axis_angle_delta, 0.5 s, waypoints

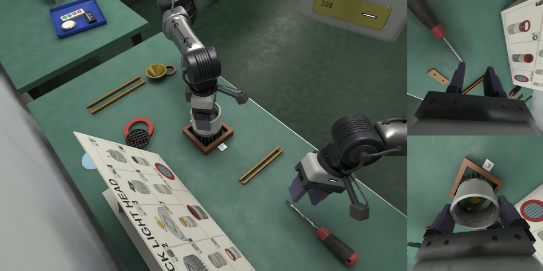R 551 -197 928, 0 0 -100, 90 43 0, 85. L 634 129 940, 38 -18 -91, 52 -77 37, 38. Base. Camera 941 120 1537, -43 -37 -82, -57 82 -7

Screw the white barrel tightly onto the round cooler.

right position: 0.1 -0.1 -0.4; rotation: 0.00 0.03 -1.00 3.2; gripper: 9.4
left position: 0.0 0.0 0.0
base: 0.0 0.0 0.0
